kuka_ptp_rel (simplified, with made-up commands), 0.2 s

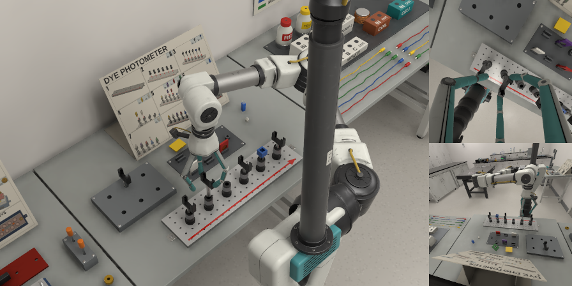R joints 103 37 -83 112 -81 97 -15, 429 -54 155, -1 2 -100, 2 -100 -2, 56, tips 0 -39 199, 28 15 201, -29 15 201. Torso joints 267. Base. Camera -328 556 1406, 51 -43 -75, -65 -76 0

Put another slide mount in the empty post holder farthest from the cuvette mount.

PTP_REL {A1 -0.53, A2 0.41, A3 -0.06, A4 0.54, A5 -0.61, A6 -0.61, A7 0.05}
GRIP(41.2)
